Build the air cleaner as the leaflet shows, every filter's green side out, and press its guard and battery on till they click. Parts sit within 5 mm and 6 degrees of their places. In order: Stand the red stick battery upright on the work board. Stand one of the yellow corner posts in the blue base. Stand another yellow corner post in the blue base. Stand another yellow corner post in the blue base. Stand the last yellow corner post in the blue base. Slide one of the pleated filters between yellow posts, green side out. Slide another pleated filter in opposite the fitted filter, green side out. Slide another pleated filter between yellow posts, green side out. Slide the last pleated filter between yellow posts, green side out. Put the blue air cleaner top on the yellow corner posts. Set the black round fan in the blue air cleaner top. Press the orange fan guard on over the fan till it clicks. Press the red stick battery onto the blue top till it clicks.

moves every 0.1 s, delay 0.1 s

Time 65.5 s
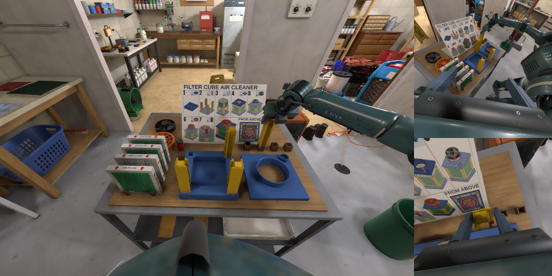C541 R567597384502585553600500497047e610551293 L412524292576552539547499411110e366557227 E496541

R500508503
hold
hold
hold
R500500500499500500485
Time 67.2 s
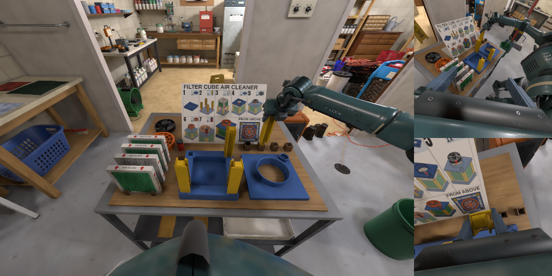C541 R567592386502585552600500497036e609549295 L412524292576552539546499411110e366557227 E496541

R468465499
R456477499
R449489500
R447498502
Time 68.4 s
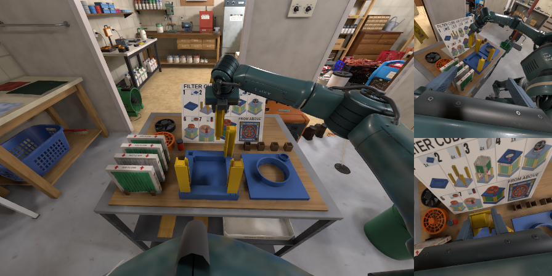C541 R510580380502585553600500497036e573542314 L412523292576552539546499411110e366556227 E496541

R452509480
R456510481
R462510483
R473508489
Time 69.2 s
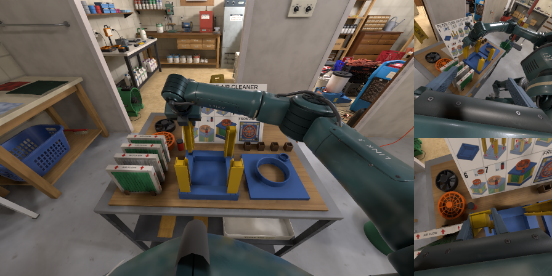C541 R480587368501585553600500497036e551545316 L412523292576552539546499411110e366556227 E496541

hold
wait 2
R501505499500501500500
R501510499501502501500
R501513499
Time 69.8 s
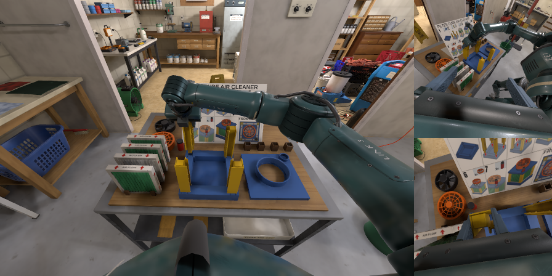C541 R481589368502585553600500496036e551545316 L412523292576552539546499411110e366556227 E496541

R501513500
R500514500
R500515500
R500515500
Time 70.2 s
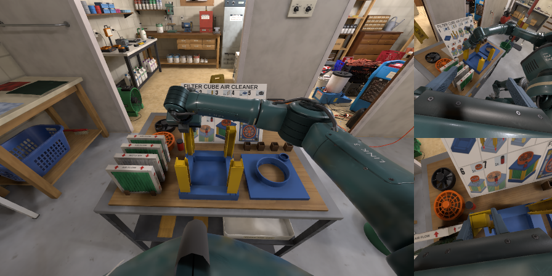C541 R481595368502585553600501496036e552548316 L412523292576552539546499411110e366556227 E496541

R500513500
R500507500
hold
hold
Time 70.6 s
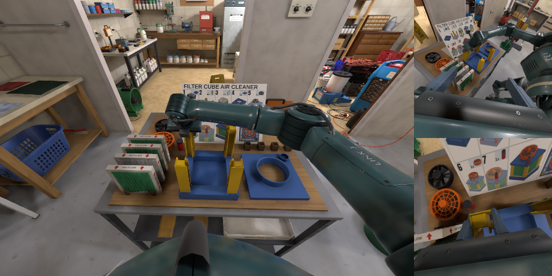C541 R481599368501585553600501496036e552551315 L412523292576552539546499411110e366556227 E496541

hold
R500501500500500500511
hold
hold
hold
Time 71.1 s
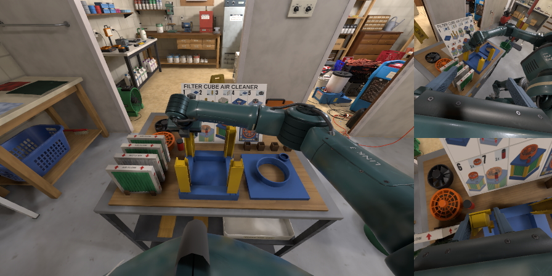C541 R481599368502585553600501496047e552551315 L412523292576552539546499411110e366556227 E496541

hold
hold
hold
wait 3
R500490500 L503510505499501501500
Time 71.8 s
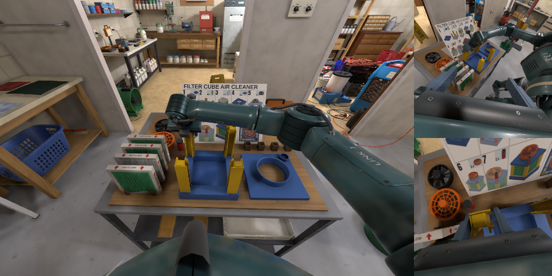C541 R481599368501585553600501496047e552551315 L412523292576552539546499411110e366556227 E496541

R500479500 L507521510499503503500
R500471500 L512534516498506506500
R501468500 L515543520497508508460
R504464499 L516548522496510509460
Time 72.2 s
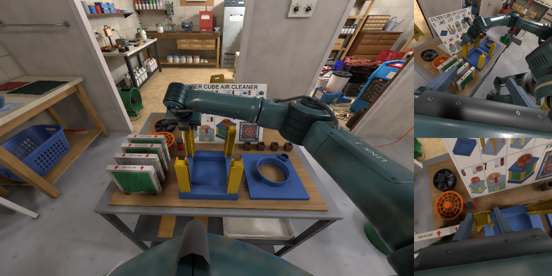C541 R481590368501585553600501496047e552547316 L415534297575558533541500409110e366557227 E496541

R511462496 L515549523496511511460
R524464491 L515548523496511512460
R537469486500500500523 L514548523497511512460
R547478483 L514549522498511512460e503445523
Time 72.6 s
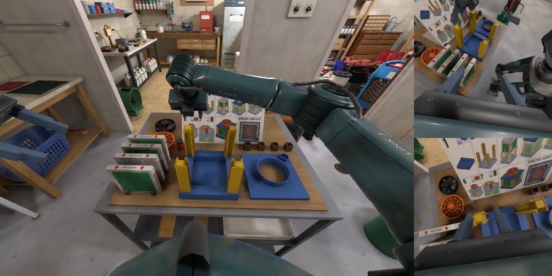C541 R488574365501585553600501496048e557540316 L422555307568571517525499403076e364545229 E496541

R551487482500499499500 L513549522498511513465e509446535
R552492481 L513549522499511513500
R553494481500499499500 L513548523500511512500
R553494481500498500500 L513545521500509510500
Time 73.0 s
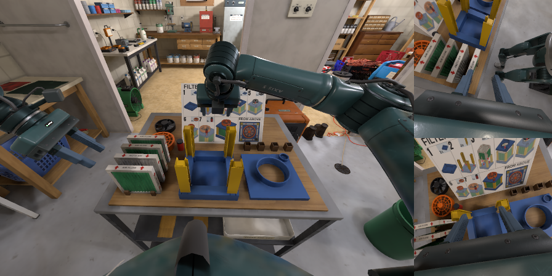C541 R509568357501584554600501497070e578538313 L428576316556583504508499400040e368522243 E496541

R553495480 L512539518500507508500
R553495480500498499500 L509529512501504505500
R552495480500497499500 L506519507501502503500
R552494481 L503509503
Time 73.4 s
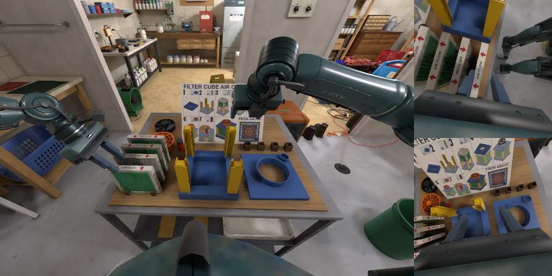C541 R532566349500584555600500500070e600539302 L433592323548588499499500400036e375516260 E496541

R552493481500498499500
R552493481500498499500 L500500501
R551493481500498499500
R548493482500498500500
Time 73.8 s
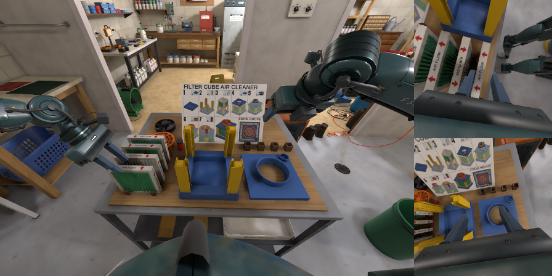C541 R554562341498583555600500503070e619540284 L434593324547588499499500400036e376516262 E496541

R542494484500498500500
R531495489
R520497493
R509499497
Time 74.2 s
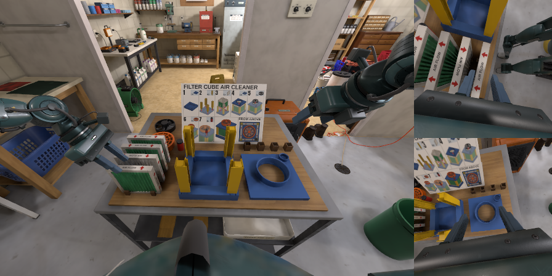C541 R571560335497583555600500506070e630540262 L434593324547588499499500400036e376516262 E496541

R503500499
hold
hold
L503508502501501500500
L507518505501502501500
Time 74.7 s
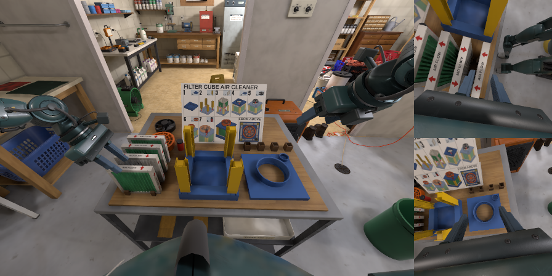C541 R572560335497583555600500506070e630540262 L434593324547588499499500400036e376516262 E496541

L509526504
L510528502
L508524500
L506517499e507498510
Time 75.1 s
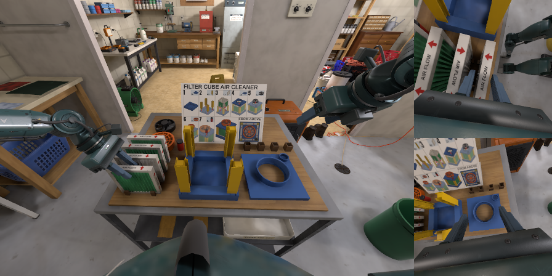C541 R572560335497583555600500505070e630540262 L438604325546589499497500400036e378518269 E496541

L503508500
L501502500
hold
hold
L499500500500500500482
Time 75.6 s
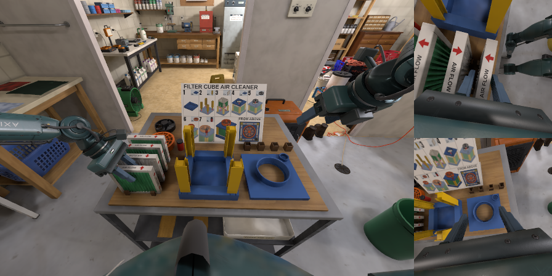C541 R572560335497583555600500505070e630540262 L439607325547588499497501400036e380518272 E496541

hold
L500500500
hold
hold
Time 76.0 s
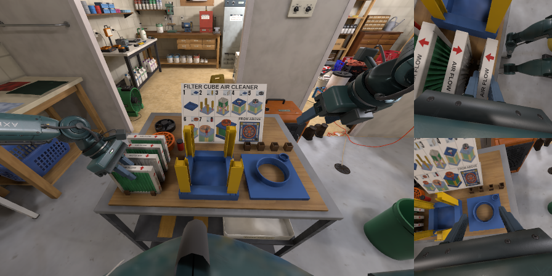C541 R572560335497583555600500505070e630540262 L439607325547588499497501400020e380518271 E496541

hold
L500491500500500500497
L500481500
L500473500
L501468500
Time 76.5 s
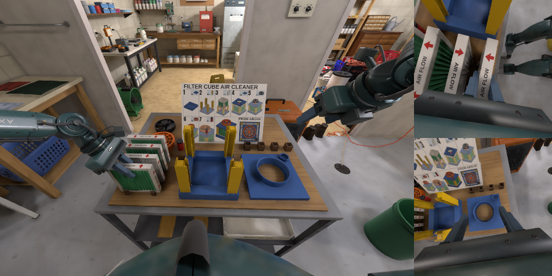C541 R572560335497583555600500505070e630540262 L439603325547589499497501400020e380516270 E496541

L501461499
L502456497
L503453496
L503452497
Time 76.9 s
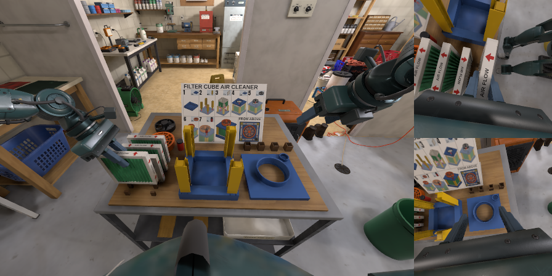C541 R572560335497583555600500505070e630540262 L439585324546589499497501400019e379508262 E496541

L503452496
L502453496
L502457497
L502463498
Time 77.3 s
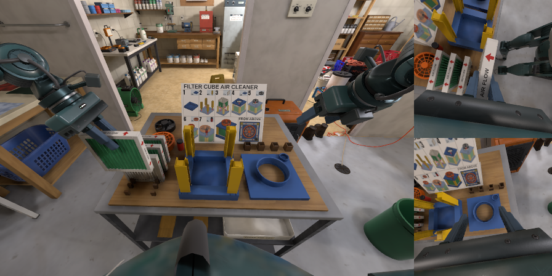C541 R572560335497583555600500505070e630540262 L440567322546589499497501400019e380503257 E496541

L501473498
L501483499
L500492499
hold
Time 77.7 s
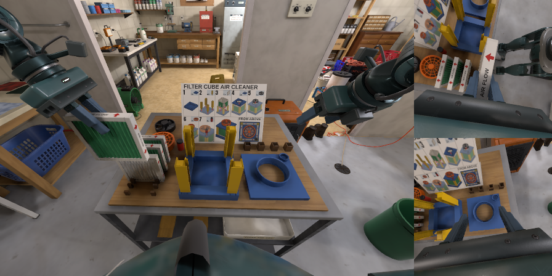C541 R572560335497583555600500505070e630540262 L441554321546589499497501400019e381500255 E496541

hold
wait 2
B500500499
B500500489
B500500472
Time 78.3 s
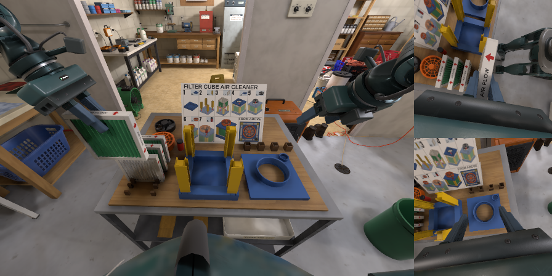C541 R572560335497583555600500505070e630540262 L441554321546589499497501400019e381499255 E496541

B499500455
R501500500 B499500445
B499500444
B499500451
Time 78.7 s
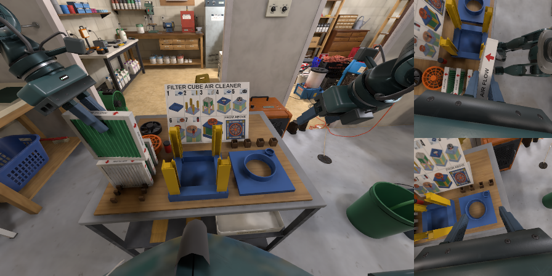C541 R572560335497583555600500505070e630540262 L441554321546589499497501400019e381500255 E496541

B499500466
L500500500 B500500485
hold
hold
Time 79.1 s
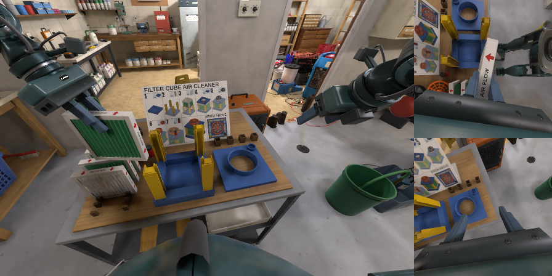C541 R572560335497583555600500506070e630540262 L441554321546589499497501400019e381499255 E496541

hold
hold
hold
hold
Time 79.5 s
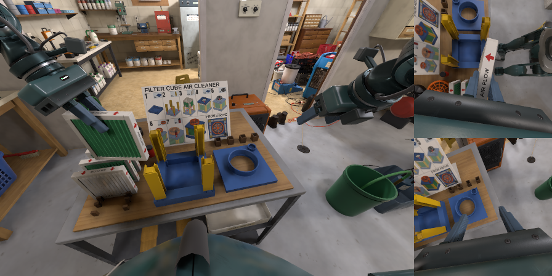C541 R572560335497583555600500505070e630540262 L441554321546589499497501400019e381499255 E496541

L511498500500499500500
L524495499500497500500
L539492499500494500500
L549490500500492500500
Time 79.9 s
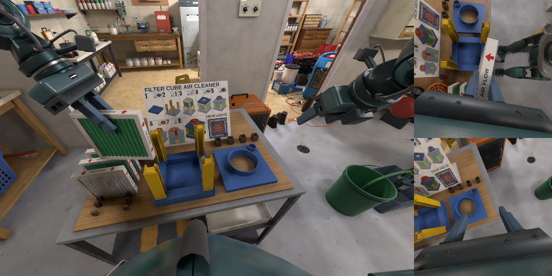C541 R572560335497583555600500505070e630540262 L448552321546589500500501400019e383497256 E496541

L555492500500491500500e522484516
L555496500500490500500e518494521
L550505499500491499500e515501524
L543513499501493499500e513505525
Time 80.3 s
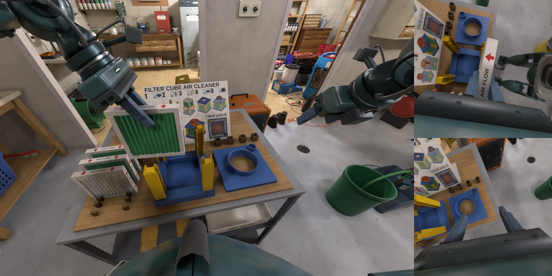C541 R572560335497583555600500505070e630540262 L473551321546589507514500401019e394491265 E496541

L529516500501495499500e507508520
L515514500500497499500e502510514
L505509500e498510509
Le496507505
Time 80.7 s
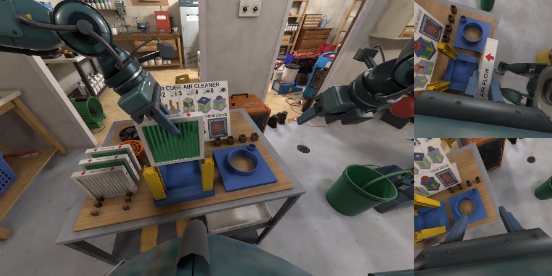C541 R572560335497583555600500505070e630540262 L482556320546588510519501402019e396493271 E496541

hold
hold
hold
L500505498
L500510496499500501500
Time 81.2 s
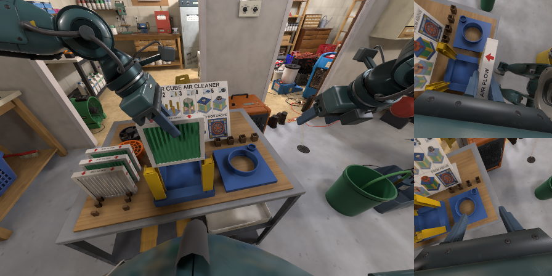C541 R572560335497583555600500506070e630540262 L482557320546588510519501402019e395495272 E496541

L500512497
L500512499
L500516500
L500522500
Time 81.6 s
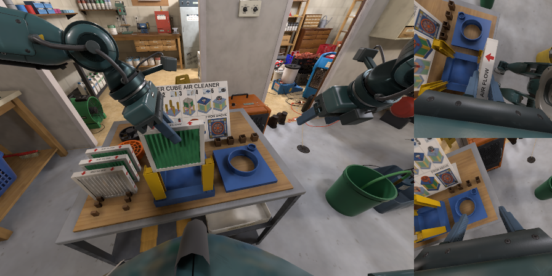C541 R572560335497583555600500505070e630540262 L482561319546589509519500402019e396496273 E496541

L500530499
L500535499e502510511
L500537499e503512513
L499537500
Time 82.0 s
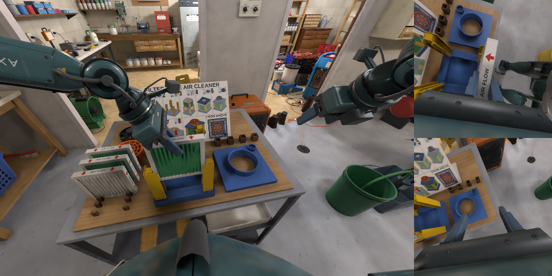C541 R572560335497583555600500505070e630540262 L482575319546588509519500402019e397500279 E496541

L499536500e505512514
L500535500e503517515
L500529499e500518513
L500522499e501515510
